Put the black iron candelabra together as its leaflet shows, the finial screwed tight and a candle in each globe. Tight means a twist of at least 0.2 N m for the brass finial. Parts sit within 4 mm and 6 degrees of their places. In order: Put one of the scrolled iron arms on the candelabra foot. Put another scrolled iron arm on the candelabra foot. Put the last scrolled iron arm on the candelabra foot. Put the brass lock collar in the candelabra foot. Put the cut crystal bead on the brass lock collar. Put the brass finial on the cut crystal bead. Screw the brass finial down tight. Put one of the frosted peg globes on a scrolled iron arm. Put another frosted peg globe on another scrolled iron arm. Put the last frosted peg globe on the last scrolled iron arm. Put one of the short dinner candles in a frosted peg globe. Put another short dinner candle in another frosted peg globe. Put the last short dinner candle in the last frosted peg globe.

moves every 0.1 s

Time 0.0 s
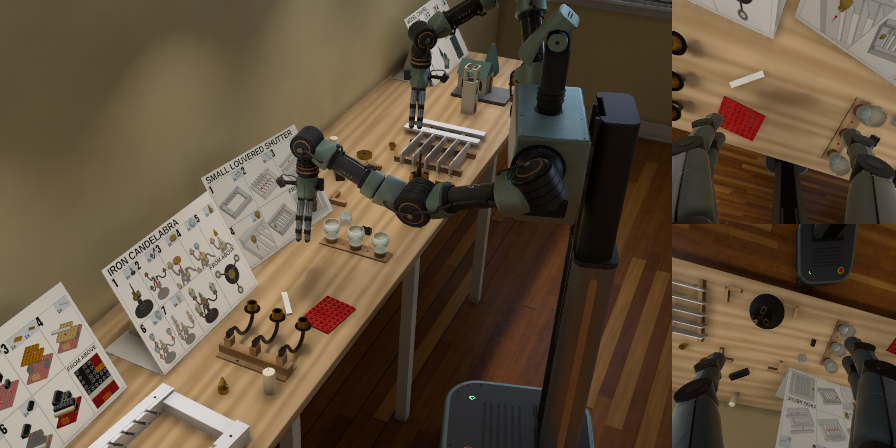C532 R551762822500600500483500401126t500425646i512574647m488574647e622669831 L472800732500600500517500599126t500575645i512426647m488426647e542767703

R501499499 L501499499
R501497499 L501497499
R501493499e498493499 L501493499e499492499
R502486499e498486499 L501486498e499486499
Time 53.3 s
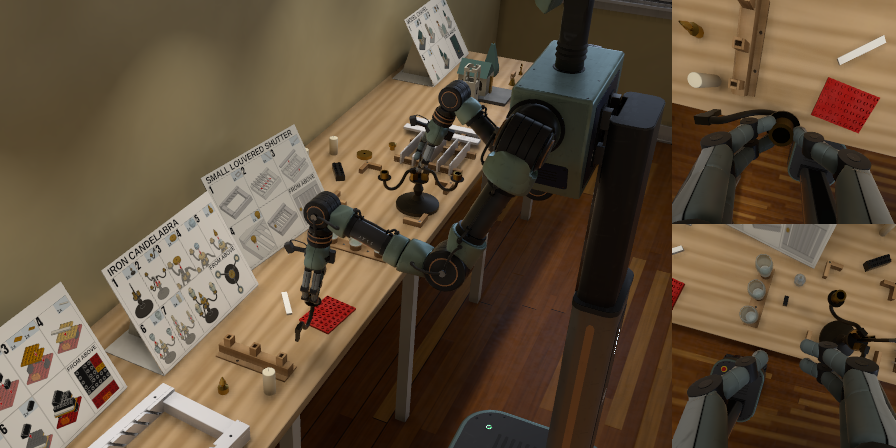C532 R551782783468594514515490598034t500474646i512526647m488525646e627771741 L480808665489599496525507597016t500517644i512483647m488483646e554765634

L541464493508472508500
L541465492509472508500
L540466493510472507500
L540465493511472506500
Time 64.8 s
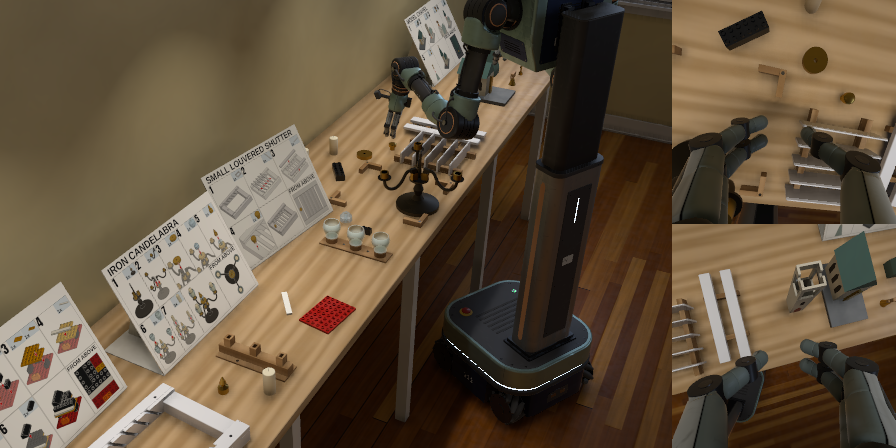C532 R638782980479594529562490578034t500474646i512526647m488525646e683771906 L537814897488599510534494594036t500527646i512474646m488474646e580769821

L473530533496512497500
L473530533495511497500
L473530533495511497500
L474529534496511496500
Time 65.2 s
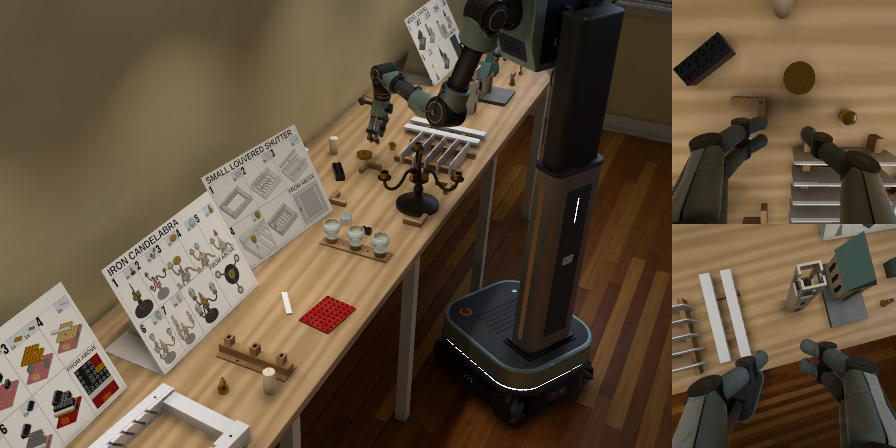C532 R638782980479594529562490578034t500474646i512526647m488525646e683771906 L525827911495600504549499587036t500527646i512474646m488474646e573768842

L477526529497510497500
L482521523498508498500
L487515515498505499500
L492509509499503499500
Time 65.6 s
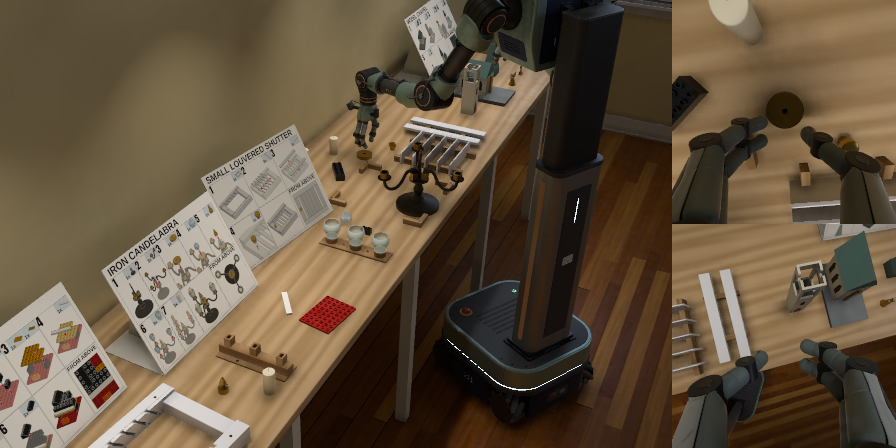C532 R638782980479594528562490578034t500474646i512526647m488525646e683771905 L518836920499600501559500581036t500527646i512474646m488474646e566762859

L496504505500502500500
L499501502500501500500
hold
hold
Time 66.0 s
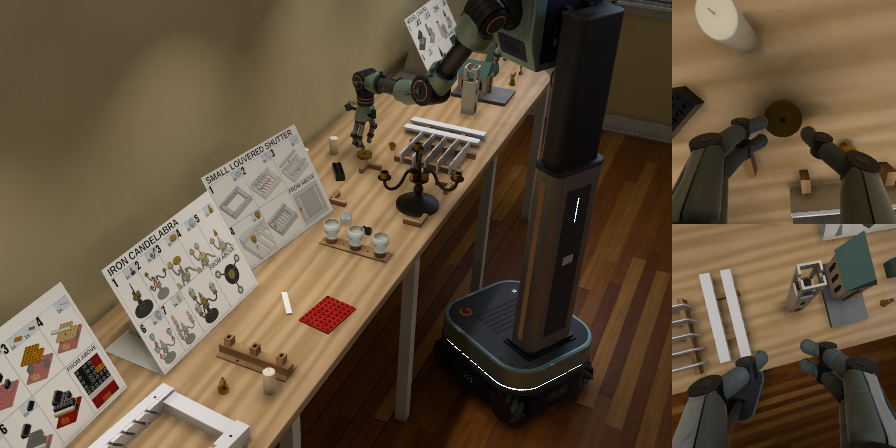C532 R638782980479594528562490578034t500474646i512526647m488525646e683771905 L516837923500600500561500580036t500527646i512474646m488474646e564761862

L501499499
Lt500508499i500492500m500492500
Lt500516499i500483500m500483500
Lt500516500
hold
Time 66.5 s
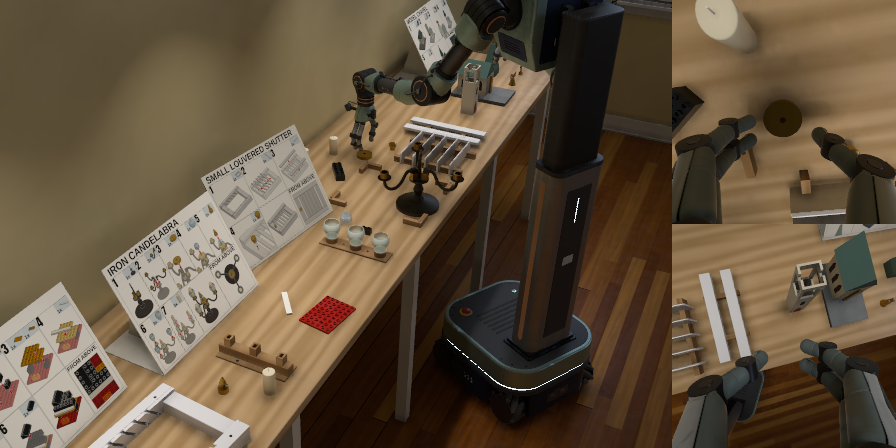C532 R638782980479594528562490578034t500474646i512526647m488525646e683771905 L516838923500600500560500580064t500541645i512460647m488460647e564761862

Li500495500m500495500
hold
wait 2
L501508499
L501517499
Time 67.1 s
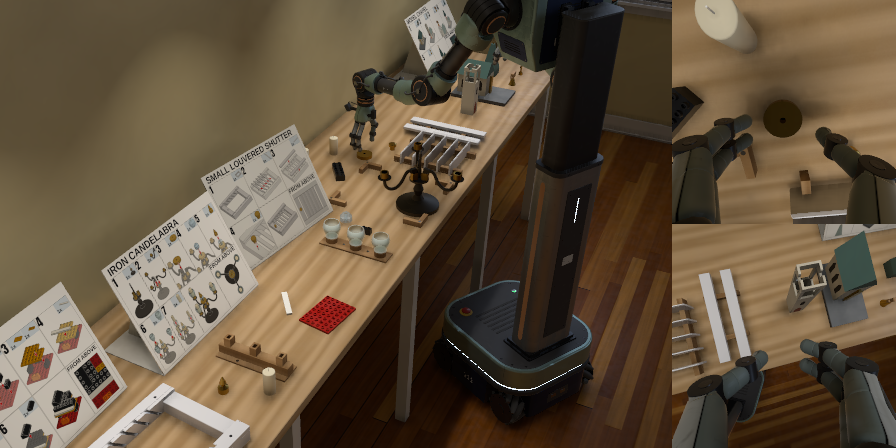C532 R638782980479594529562490578034t500474646i512526647m488525646e683771905 L516839923500600500560500580069t500544646i512457647m488457647e564761862

L502521499
L501518500
L501514499
L500508499
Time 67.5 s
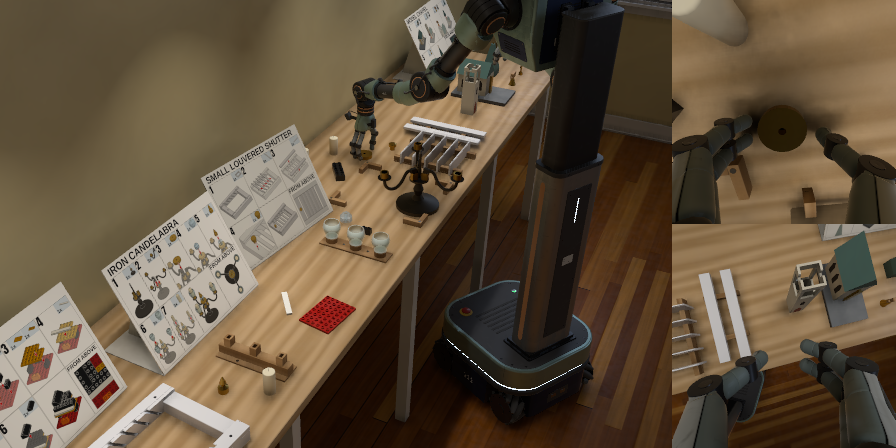C532 R638782980479594528562490578034t500474646i512526647m488525646e683771905 L516847923500600500561500580069t500544646i512457647m488457647e563759865

L500504499
hold
hold
hold
Lt500496500i500504500m500504500
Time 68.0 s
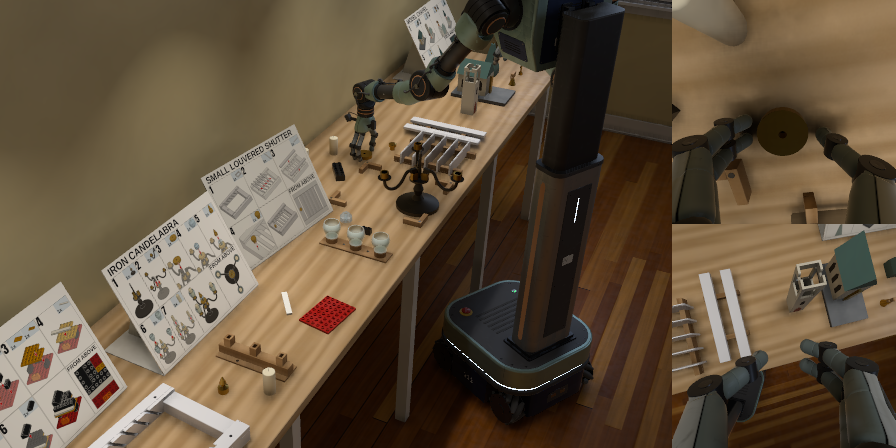C532 R638782980479594528562490578034t500474646i512526647m488525646e683771905 L516848923500600500560500580070t500544646i512457646m488457646e563758866

Lt500495500i500505500m500505500
hold
Lt500495500i500505500m500505500
Lt500495500i500505500m500505500
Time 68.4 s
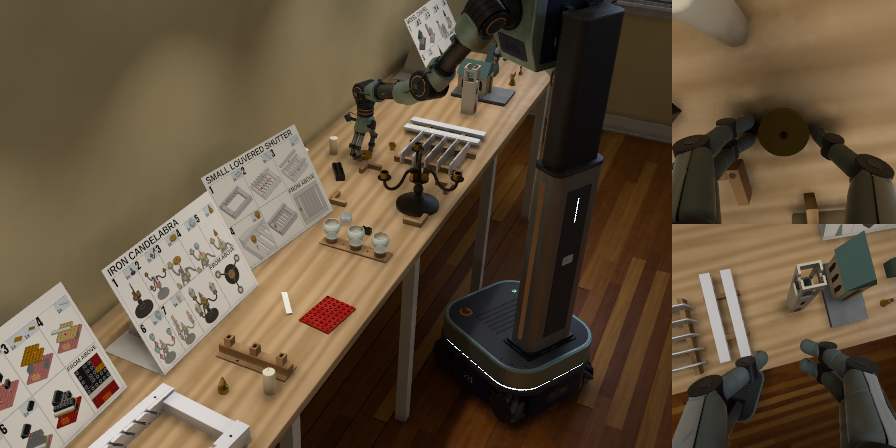C532 R638782980479594528562490578034t500474646i512526647m488525646e683771905 L516848922500600500560501580063t500540646i512460646m488460646e563758866

Lt500495500i500505500m500505500
Lt500495500i500505500m500505500
Lt500495500i500505500m500505500
Lt500495500i500505500m500505500
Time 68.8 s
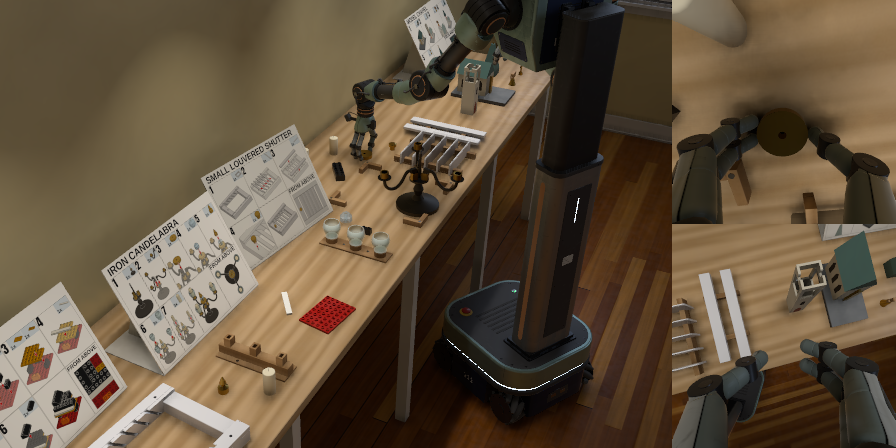C532 R638782980479594528562490578034t500474646i512526647m488525646e683771905 L516848923500600500561500580053t500534646i512465646m488465646e563758866

Lt500494499i500505500m500505500
Lt500494499i500505500m500505500
Lt500498499i500501500m500501500
Lt500494499i500504500m500504500
Lt500489498i500508499m500508499
L502499499t500486496i500510498m500510498
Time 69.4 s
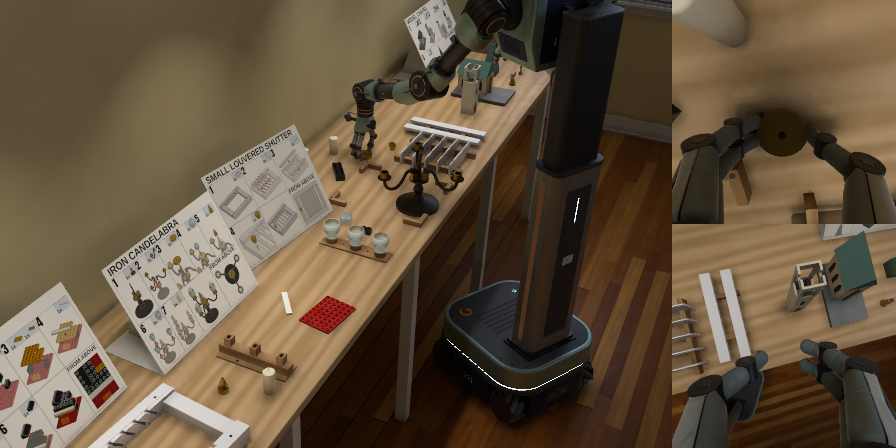C532 R638782980479594528562490578034t500474646i512526647m488525646e683771905 L516848923500600500561500580046t500530645i512468646m488467646e563758866

L502494499t500487497i500510498m500511498
L502485499t500487497i500511498m500512498
L501472499t500487497
L502462498501501501500
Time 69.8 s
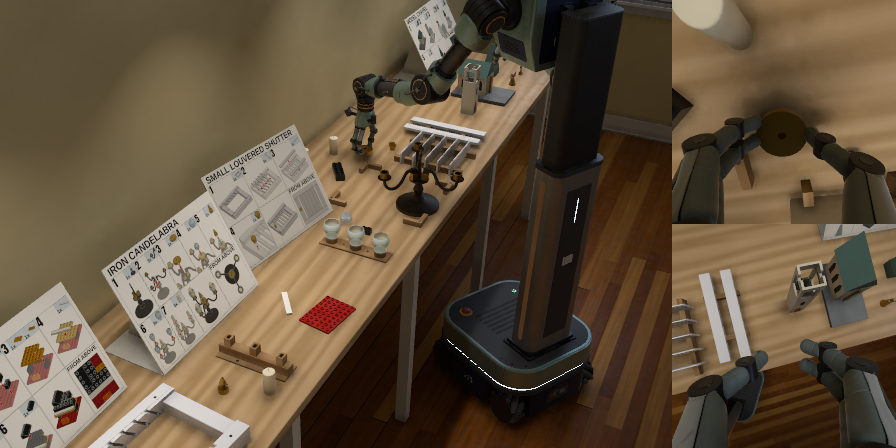C532 R638782980479594528562490578034t500474646i512526647m488525646e683771905 L516841923500600500561500580045t500530645i512468646m488467646e564760863

L505455496503502503500
L508451494505504505500
L510450492507505506500
L511448491508506507500
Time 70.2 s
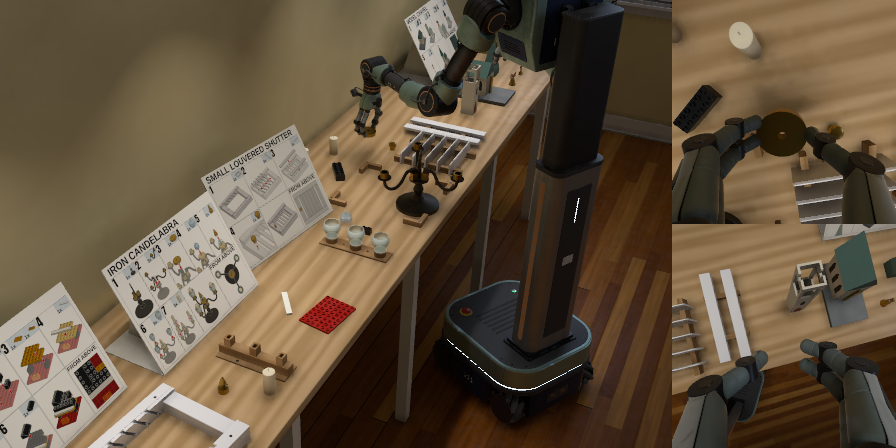C532 R638782980479594528562490578034t500474646i512526647m488525646e683771905 L519821920493599508565498576045t500530645i512468646m488467646e568765852

L512447491508506508500
L512447492507506508500
L511448492507505508500
L511448492507505508500
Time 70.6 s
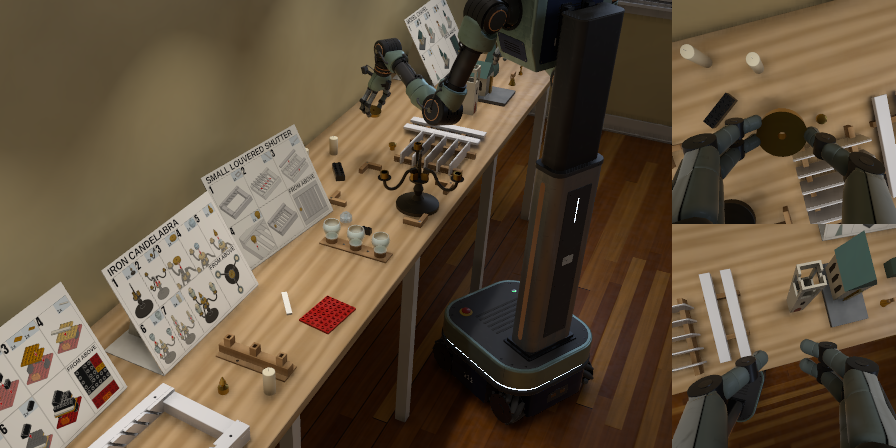C532 R638782980479594528562490578034t500474646i512526647m488525646e683771906 L523803917484597518570498571045t500530645i512468646m488467646e571768841

L510457493506505507500
L507468494504504505500
L505480496502502503500
L503486498502501502500
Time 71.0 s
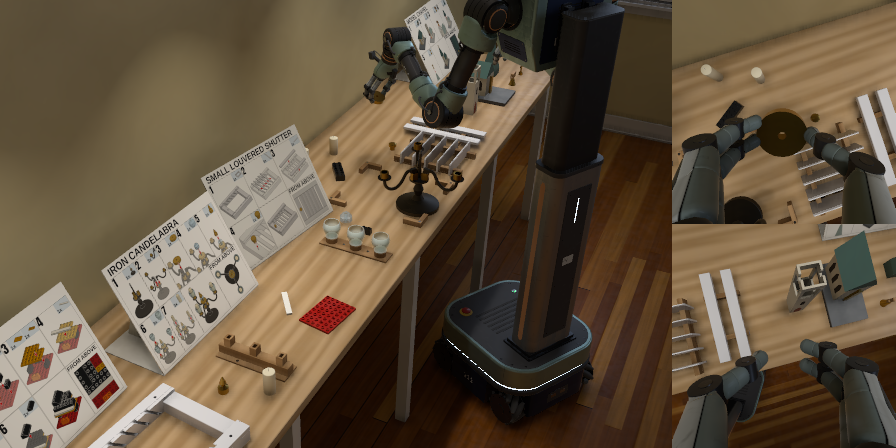C532 R638782980479594528562490578034t500474646i512526647m488525646e683771906 L525789915477594526574500567045t500530645i512468646m488467646e571768836

L502493499501501501500
hold
hold
L501498499
B497501498
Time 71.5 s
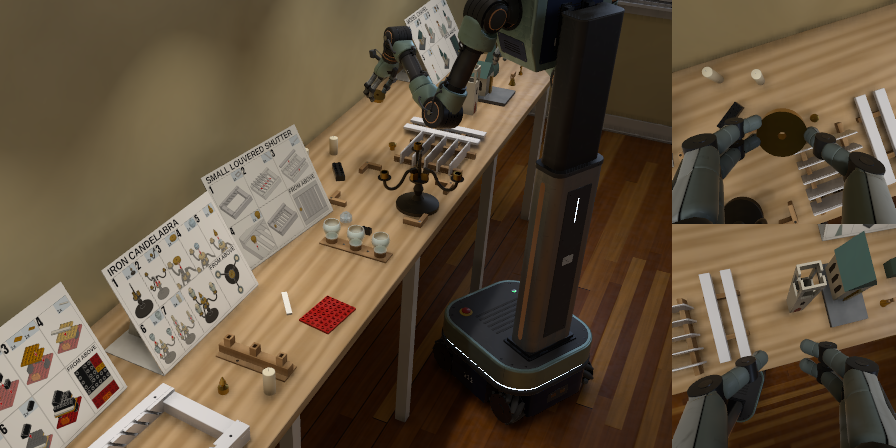C532 R638782980479594528562490578034t500474646i512526647m488525646e683771906 L526788915477594527575500567045t500530645i512469646m488467646e571768836

B491504495
B484507492
B476510488
B470513484
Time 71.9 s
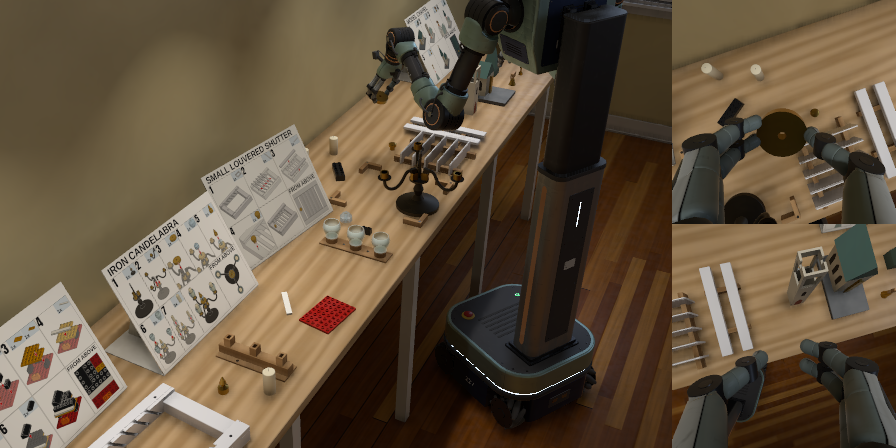C532 R643782973480594529564490576034t500474646i512526647m488525646e685771899 L529788911477594527576500565045t500530645i512469646m488467646e571768831

B463517480
B457520477
B451522474
B446525471
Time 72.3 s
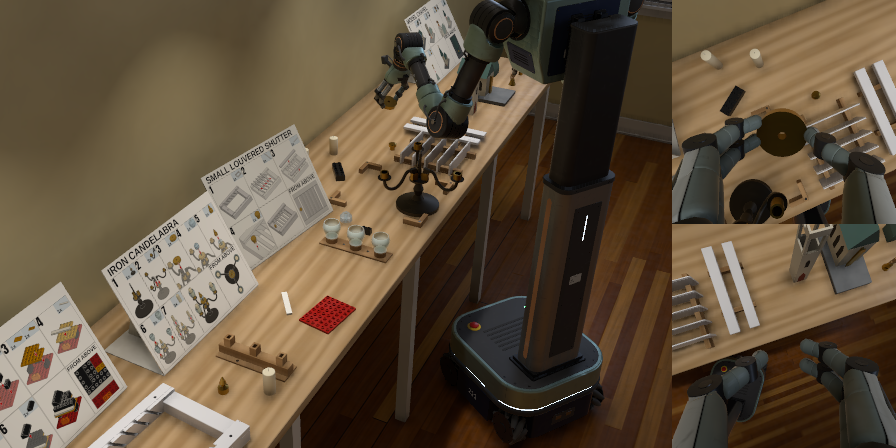C532 R654782954482594530569490572034t500474646i512526647m488525646e690771878 L535788900479594528581500559045t500530645i512469646m488467646e573768818

B443526469
B439528468
B436530466
B434531464
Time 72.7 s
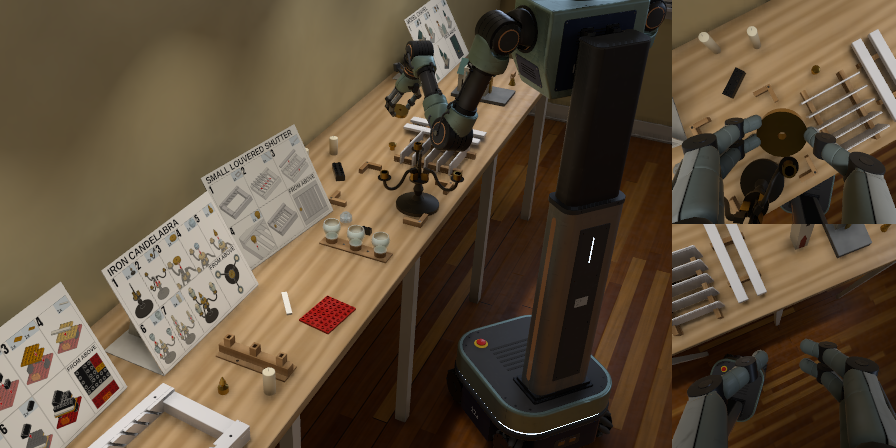C532 R667782926485594532575490565034t500474646i512526647m488525646e696771848 L544787883482594530586500551045t500530645i512469646m488467646e573768799

B433531464
B431532463
B430533462
B432532463
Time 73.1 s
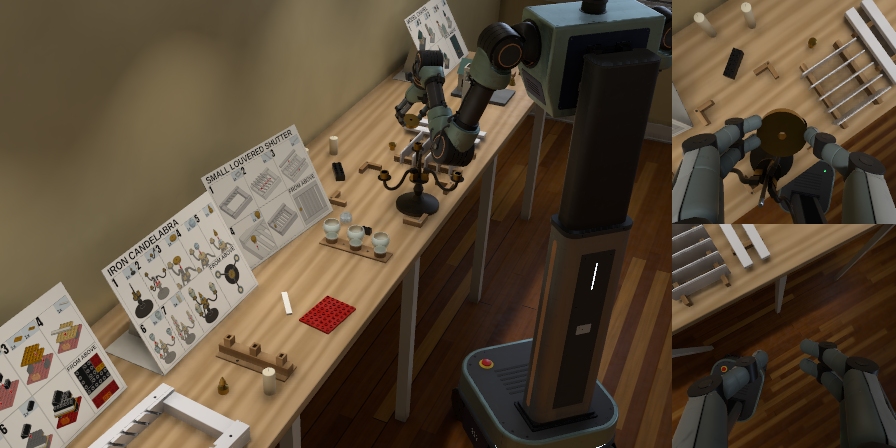C532 R678782893488594533582490557034t500474646i512526647m488525646e699771813 L551787864485594532591500542045t500530645i512469646m488467646e572768777

B432532464
B435530465
B438529467
B441527468
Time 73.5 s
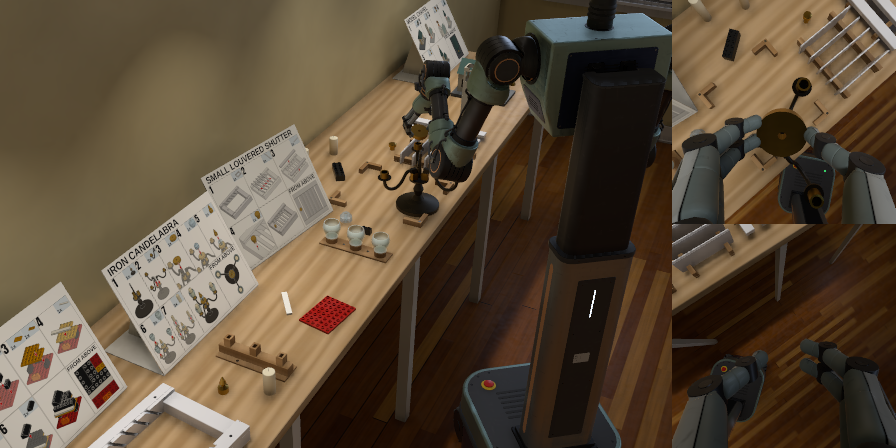C532 R685782862492594534587490548034t500474646i512526647m488525646e698771780 L556788845489594534594500533045t500530645i512469646m488467646e568768757

B444526470
B450523473
B455520476
B462517479
